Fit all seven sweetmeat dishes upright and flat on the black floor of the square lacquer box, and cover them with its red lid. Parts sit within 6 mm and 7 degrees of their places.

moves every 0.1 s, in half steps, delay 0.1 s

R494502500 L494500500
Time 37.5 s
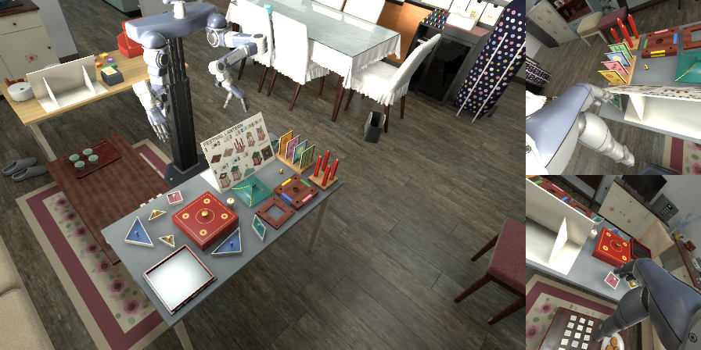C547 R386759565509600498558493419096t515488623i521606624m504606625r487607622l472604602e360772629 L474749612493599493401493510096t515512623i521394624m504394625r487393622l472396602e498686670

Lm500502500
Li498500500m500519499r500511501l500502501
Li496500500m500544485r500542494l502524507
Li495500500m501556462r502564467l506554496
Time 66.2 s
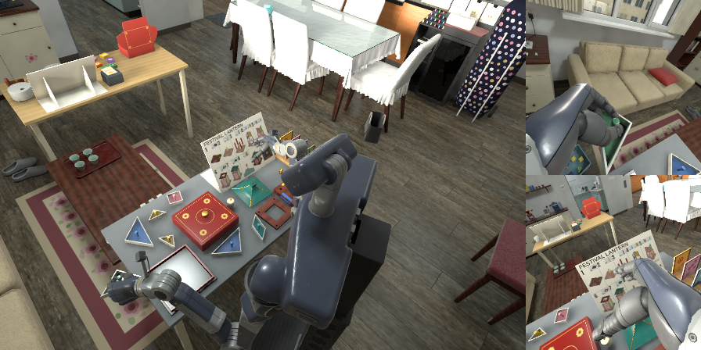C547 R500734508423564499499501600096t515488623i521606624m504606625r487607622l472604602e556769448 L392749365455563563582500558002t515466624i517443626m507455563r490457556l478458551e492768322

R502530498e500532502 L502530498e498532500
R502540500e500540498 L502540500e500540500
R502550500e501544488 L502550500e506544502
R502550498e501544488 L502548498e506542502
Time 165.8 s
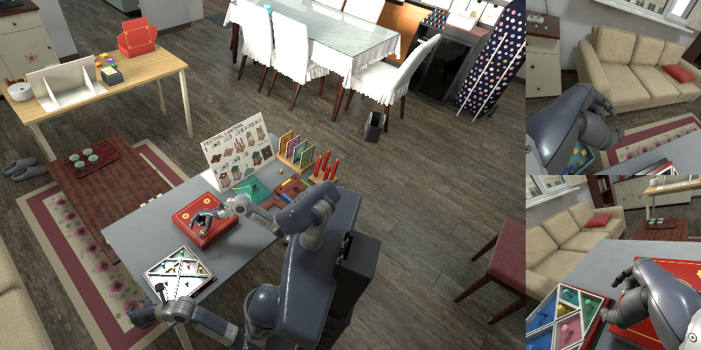C547 R440796445451565441423499564026t515519625i515575625m506544574r490540566l478539560e548811447 L396799362448561560576500565013t515473624i515433626m507456574r490460566l479461559e504813328

R519506591498522502500e512502497
R519510591500522502500
R520512583500520502500
R517514569498516502500
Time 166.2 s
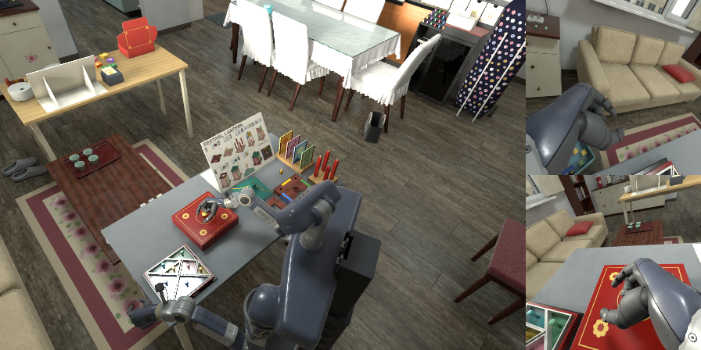C547 R444798466441563449434499575026t515519625i515575625m506544574r490540566l478539560e551811446 L396799362448561560576500565013t515473624i515433626m507456574r490460566l479461559e504813328

R512516549500512500500
R507514526
R504508508500502500500
R502502500
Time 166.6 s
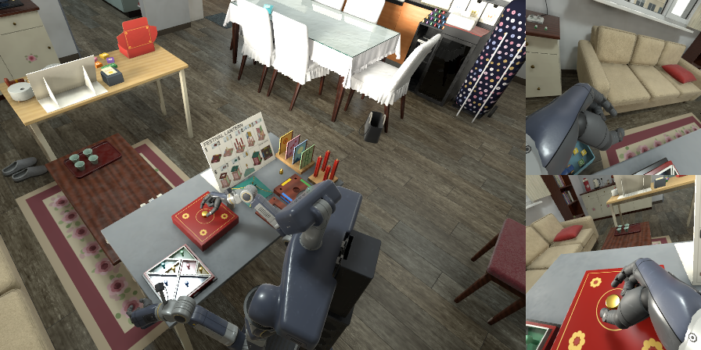C547 R445801475438563453440500580026t515519625i515575625m506544574r490540566l478539560e552811445 L396799362448561560576500565013t515473624i515433626m507456574r490460566l479461559e504813328

hold
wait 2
R500506500
R500514500
R500520498
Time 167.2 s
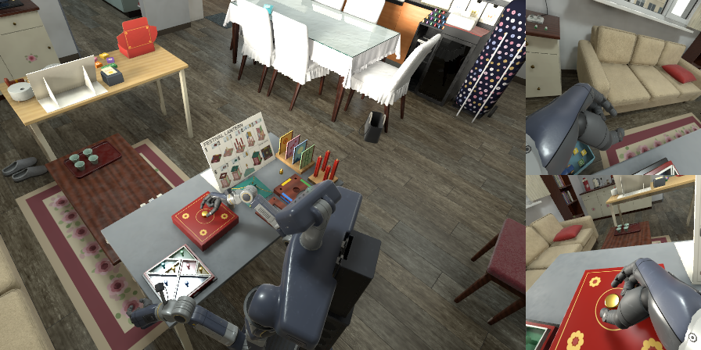C547 R445803475438563453440500580026t515519625i515575625m506544574r490540566l478539560e552811445 L396799362448561560576500565013t515473624i515433626m507456574r490460566l479461559e504813328

R500522500t500506500i500496500
R500520500t500507500
R502512500i500496500
R502506498t500505500i500496500
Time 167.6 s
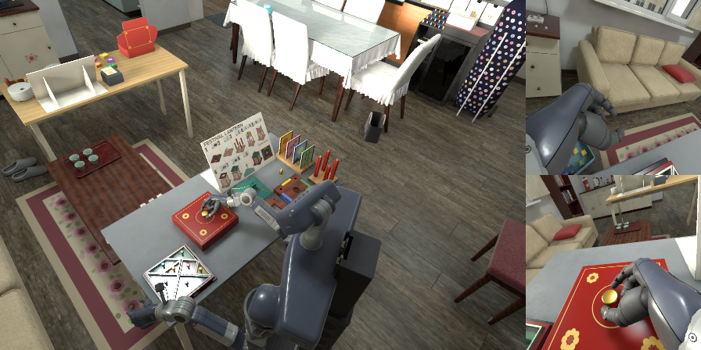C547 R445807475438563453440500580020t515524625i515573625m506544574r490540566l478539560e553812443 L396799362448561560576500565013t515473624i515433626m507456574r490460566l479461559e504813328

Rt500505500i500496500
Rt500500499i500496500
Ri500496500
Ri500495500
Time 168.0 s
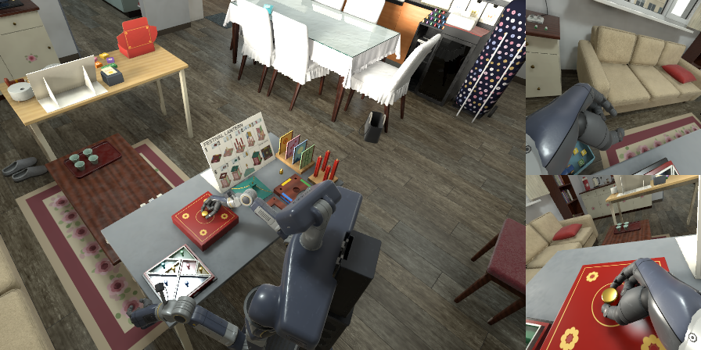C547 R445808475438563453440500580016t515525625i515569625m506544574r490540566l478539560e553812442 L396799362448561560576500565013t515473624i515433626m507456574r490460566l479461559e504813328

Rt500506499i500497499
Rt501513498i501492498m500500498r500500497l501501498
Rt501520496i502486496m501500497
Rt501519495i502485495r500500497l501501497
Ri502484495m500500497r500500497l501500497
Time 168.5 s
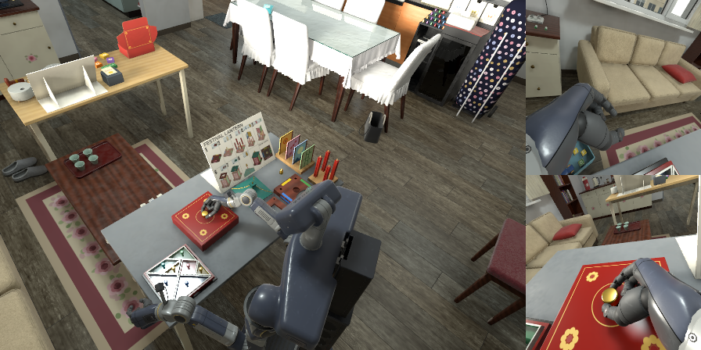C547 R445808475438563453440500580014t515527624i516568625m506544572r490541564l479540558e553812442 L396799362448561560576500565013t515473624i515433626m507456574r490460566l479461559e504813328

Rm500500497
R502490498m500500497r500500497l500500498 L502490500
R500480494m500500497r500500497l500500498 L502476500e481498487
R495462476500502500500 L502456498500502500500
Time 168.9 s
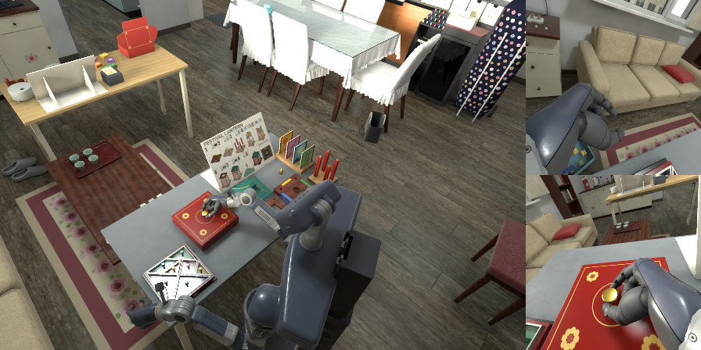C547 R445807475438563453440500580013t514528624i515568625m507544568r490540561l479540555e553812442 L396797362448561560576500565013t515473624i515433626m507456574r490460566l479461559e504813328

R490448453t503517495m500500497r500501497l500501498 L502442498
R485438433 L502442498498502500500
R480436419t504517496m500500497r500501498l500501498 L500454498
R477444409500502500500 L500472498
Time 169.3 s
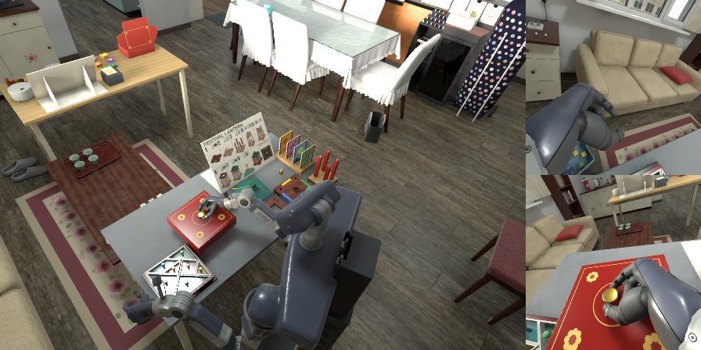C547 R442796463438563454440500580013t514528624i515568625m507544565r490541558l478541553e551812444 L396786362449562560577500564013t515473624i515433626m507456574r490460566l479461559e495811324

R475456405 L500488500
R475472399500502502500t504517495m500501499r500501499l500501499e467492512
R475486395500502502500 L502498498
R473496395
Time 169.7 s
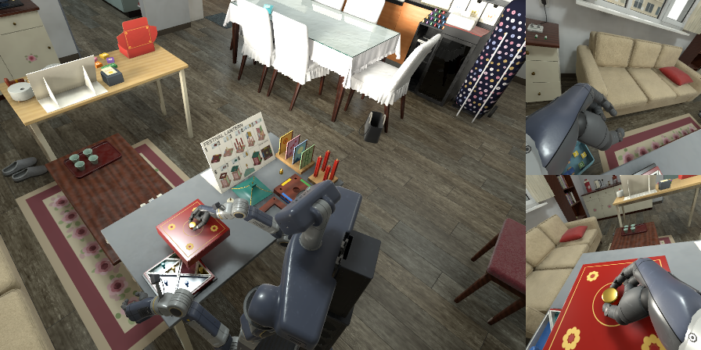C547 R436788442437563455442500581014t514528624i515568625m506545563r490542557l478541551e544810448 L395784362449562560577500564013t515473624i515433626m507456574r490460566l479461559e491810323

R471498392500502500500 L502498498500500502500
R473504393
R475508397500502502500
R477512405e450484490
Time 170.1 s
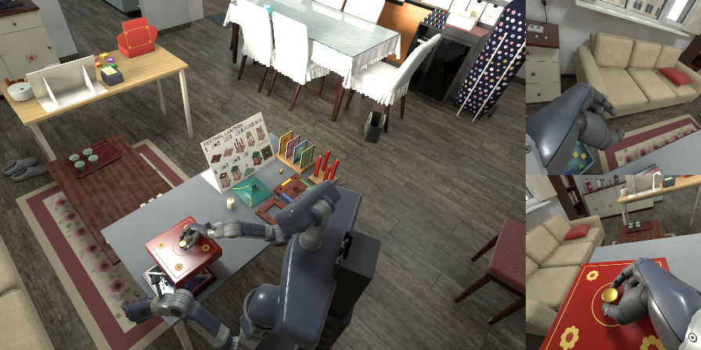C547 R429789418436563456443500582014t515528624i515568625m506545563r490542556l478542551e534808446 L395784362449561560577501564013t515473624i515433626m507456574r490460566l479461559e491810323

R480516417e454484490
R489524445
R495528472
R501524490
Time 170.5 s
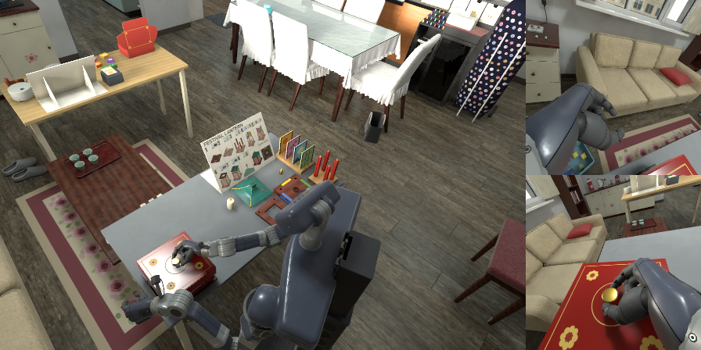C547 R425794403436563456444499583014t515528624i515568625m506545563r490542556l478542551e526806444 L395784362449561560577501564013t515473624i515433626m507456574r490460566l479461559e491810323

R502518498500502500500
hold
R504500500500500500500
hold
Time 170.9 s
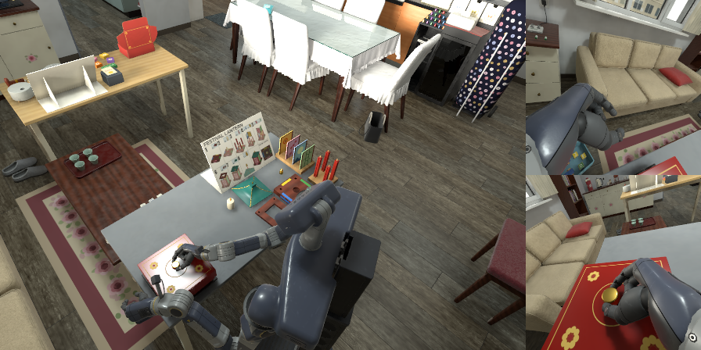C547 R425798402435563457444500583014t515528624i515568625m506545563r490542556l478542551e527807443 L395784362449561560577501564013t515473624i515433626m507456574r490460566l479461559e491810323

hold
hold
hold
L504498502
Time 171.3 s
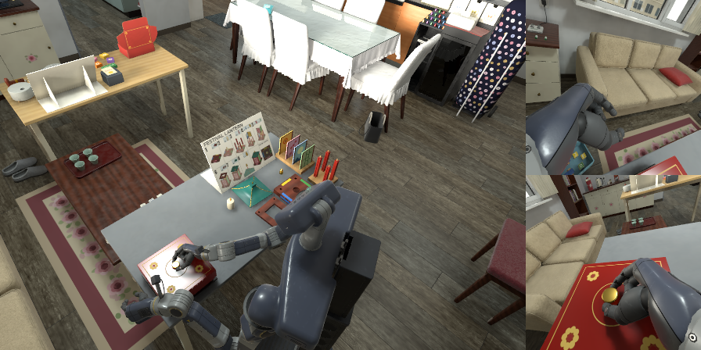C547 R425798402435563457444500583014t515528624i515568625m506545563r490542556l478542551e528807443 L395784362449561560577501564013t515473624i515433626m507456574r490460566l479461559e491810323

hold
hold
hold
R504498500500498498500
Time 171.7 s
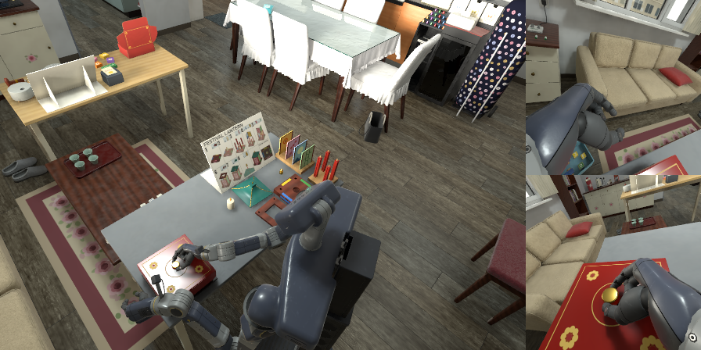C547 R425798402435563457444500583014t515528624i515568625m506545563r490542556l478542551e528807443 L395784362449561560577501564013t515473624i515433626m507456574r490460566l479461559e491810323

R504498500498496498500
R504500502498496498500
R504504500
R504502500
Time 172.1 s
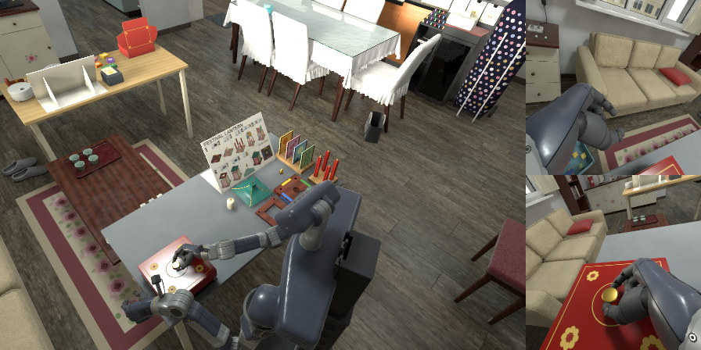C547 R425798402438564455442501582014t515528624i515568625m506545563r490542556l478542551e528807443 L395784362449561560577501564013t515473624i515433626m507456574r490460566l479461559e491810323

R504500500
hold
hold
R502498500500502502500
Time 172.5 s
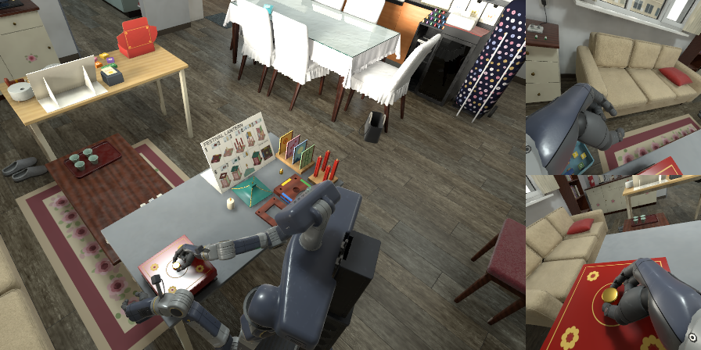C547 R426799402438564455442501582014t515528624i515568625m506545563r490542556l478542551e528807443 L395784362449561560577501564013t515473624i515433626m507456574r490460566l479461559e491810323

R502500500
R504504500
R504504500
R504508500
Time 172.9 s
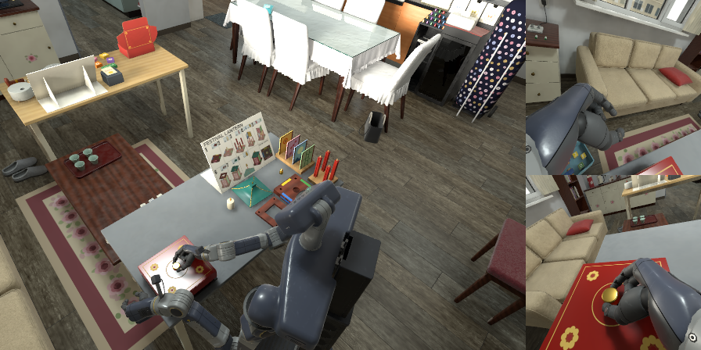C547 R426800402437563455443501582014t515528624i515568625m506545563r490542556l478542551e529807442 L395784362449561560577501564013t515473624i515433626m507456574r490460566l479461559e491810323

R502510500
hold
hold
hold
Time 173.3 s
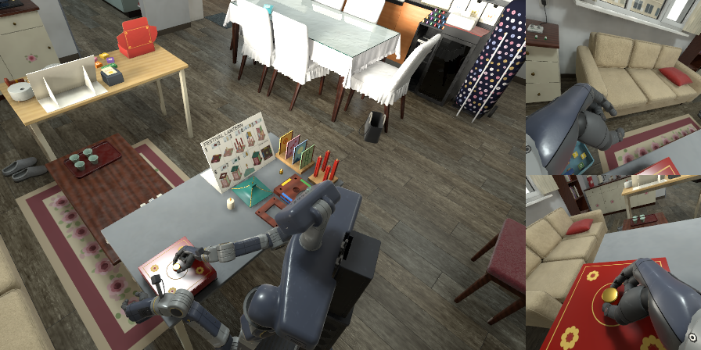C547 R425802402437563455443501582014t515528624i515568625m506545563r490542556l478542551e530808442 L395784362449561560577501564013t515473624i515433626m507456574r490460566l479461559e491810323

hold
R504502502
R506508502
R504510500
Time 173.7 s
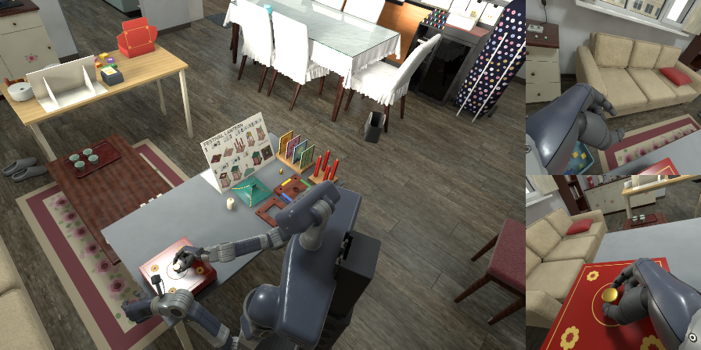C547 R426803402437563455443501582014t515528624i515568625m506545563r490542556l478542551e530808442 L395784362449561560577501564013t515473624i515433626m507456574r490460566l479461559e491810323

R502508500
R502504500
R504502500
hold
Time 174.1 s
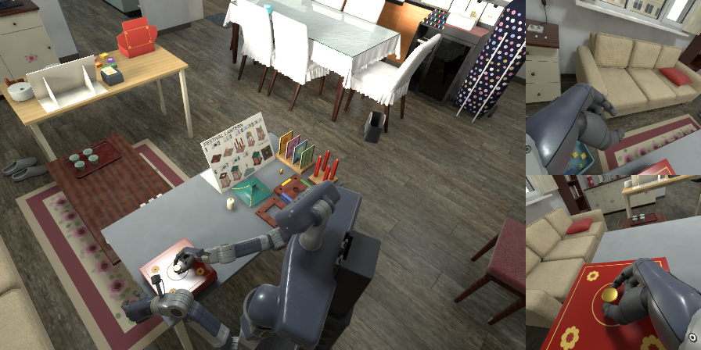C547 R426805402437563455443501582014t515528624i515568625m506545563r490542556l478542551e532808442 L395784362449561560577501564013t515473624i515433626m507456574r490460566l479461559e491810323

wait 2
R502498502t501509498i501492498
Rt500501500i500499500
Rt500498500i500501500
R504498500t500497500i500503500
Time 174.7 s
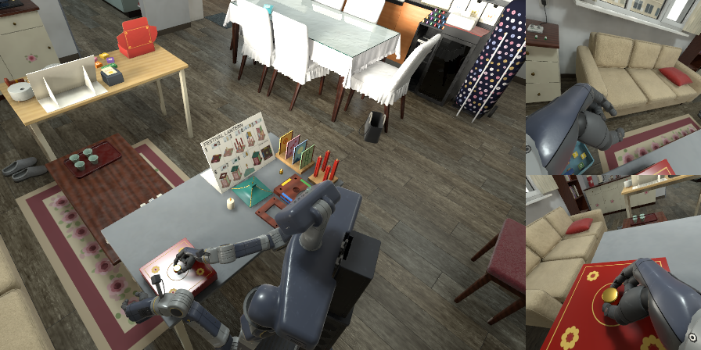C547 R426805402437563455443501582014t515528624i515568625m506545563r490542556l478542551e532809442 L395784362449561560577501564013t515473624i515433626m507456574r490460566l479461559e491810323

Rt500496500i500504500
R502500500500498500500t500492500i500507500m500499503r500499502l500499501
R502500500i500505500m500499507r500497503l500500503
Ri500502500m500498507r500499506l500499503
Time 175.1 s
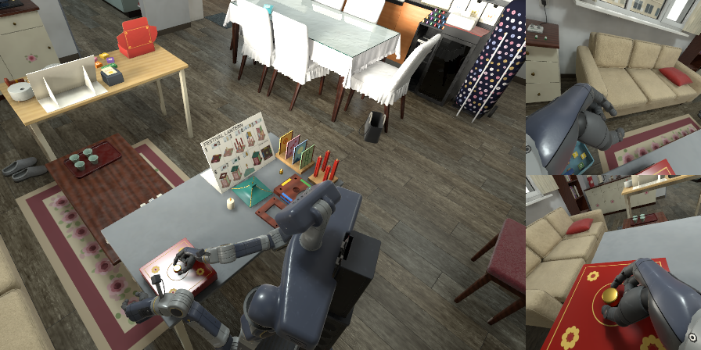C547 R426805402437563455442501582021t514523625i515573625m506545563r490542556l478542551e532809442 L395784362449561560577501564013t515473624i515433626m507456574r490460566l479461559e491810323

Rt500499500m500499507r500499504l501498506
Rm500500505r500500503
Rr500500502l500500503
Rr500500502l500500502
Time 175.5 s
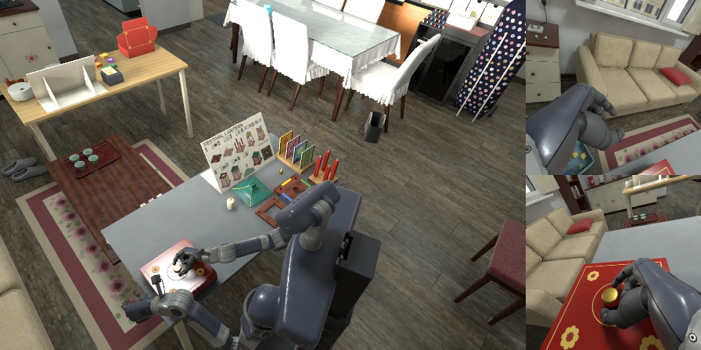C547 R426805402437563455442501582026t514518625i515575625m506543572r490540562l479539557e532809442 L395784362449561560577501564013t515473624i515433626m507456574r490460566l479461559e491810323

Rm500500501r500500502
Rr500500502
Rr500500502
R504494500t500492500i500508500l501500501
R504484502t500491500i500509500
R510466504
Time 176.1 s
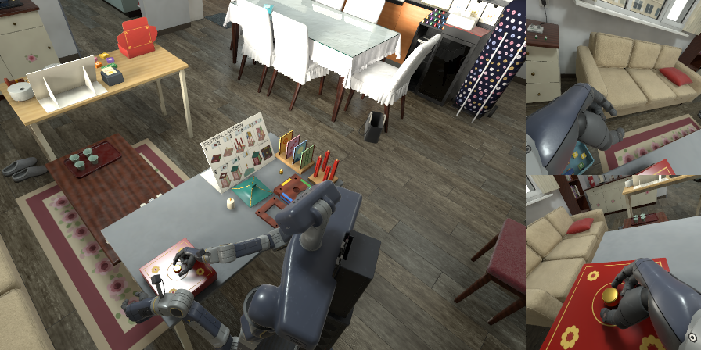C547 R426804402437563455442501582028t514518625i515576625m507543574r490540565l478539559e532809442 L395784362449561560577501564013t515473624i515433626m507456574r490460566l479461559e491810323

R517444511
R523426517e475486515
R531414522e469482518
R539412526e469482516
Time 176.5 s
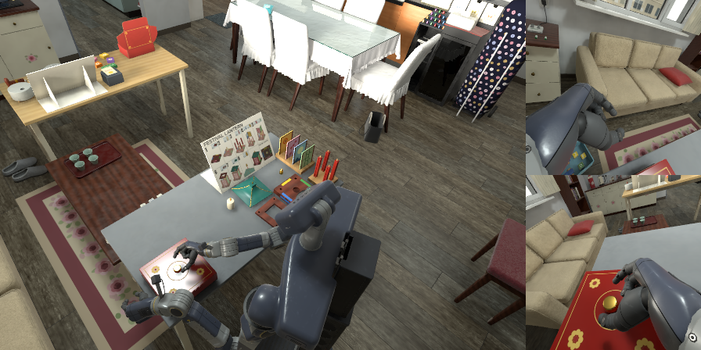C547 R429793404437563455442501582039t514510625i515584625m506543574r490540566l479539560e529807443 L395784362449561560577501564013t515473624i515433626m507456574r490460566l479461559e491810323

R543416530e469482514
R547430530t501500500e477486515
R548450532
R543472528
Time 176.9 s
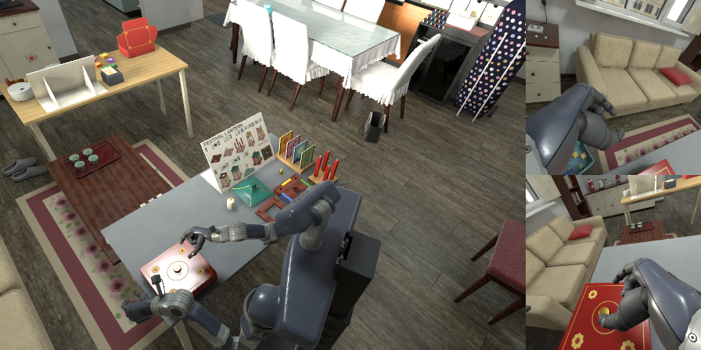C547 R438776410437563455442501582039t515510625i515584625m506543574r490540566l479539560e523803447 L395784362449561560577501564013t515473624i515433626m507456574r490460566l479461559e491810324

R531488522
R517498511
R508500504
hold
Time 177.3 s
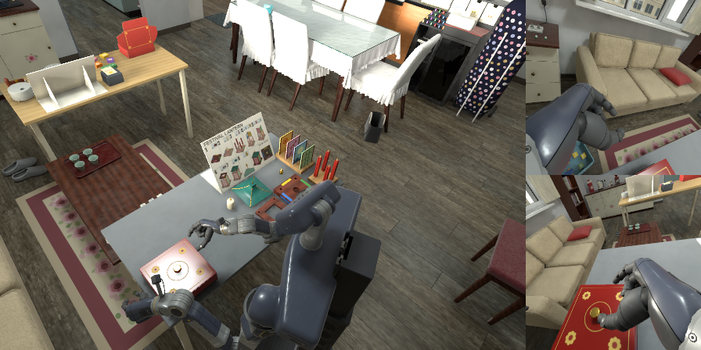C547 R444772415437563455442501581039t515510625i515584625m506543574r490540566l479539560e525804448 L396784362449561560577501564013t515473624i515433626m507456574r490460566l479461559e491810323

hold
hold
hold
hold
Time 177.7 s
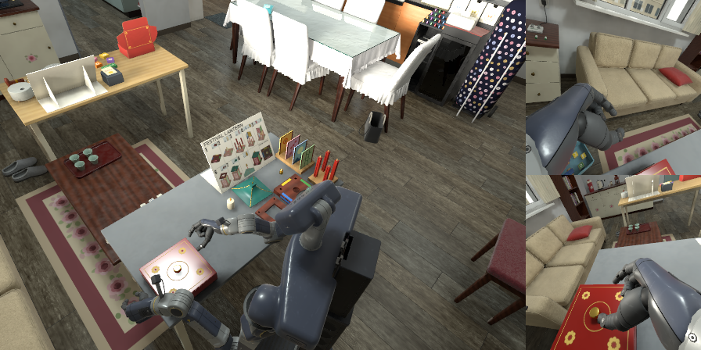C547 R444772415437563455442501582039t515510625i515584625m506543574r490540566l479539560e525804448 L395784362449561560577501564013t515473624i515433626m507456574r490460566l479461559e491810323

hold
hold
hold
hold
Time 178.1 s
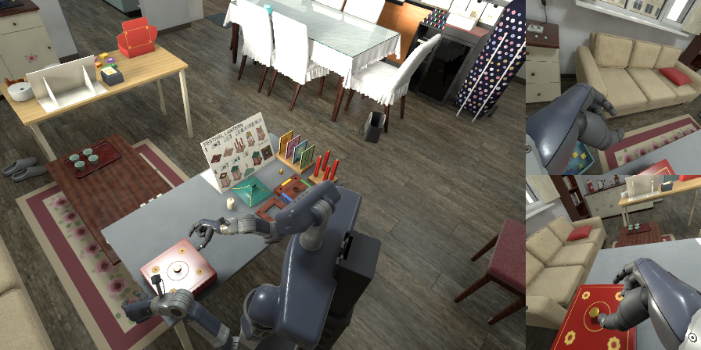C547 R444772415437563455442501582039t515510625i515584625m506543574r490540566l479539560e525804448 L395784362449561560577501564013t515473624i515433626m507456574r490460566l479461559e491810323

done
